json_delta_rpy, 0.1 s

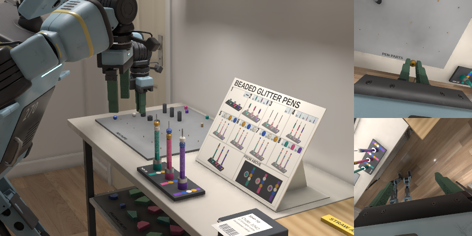R 424 -288 1133, 0 0 -100, 0 -100 0, 110. L 357 340 928, 1 0 -100, 58 -82 0, 15. Base. Camera 688 -1443 1454, -11 95 -30, 99 11 0

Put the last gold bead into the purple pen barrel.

{"left": {"position": {"x": 9.4, "y": -20.0, "z": 8.0}, "grip": 0.12}}
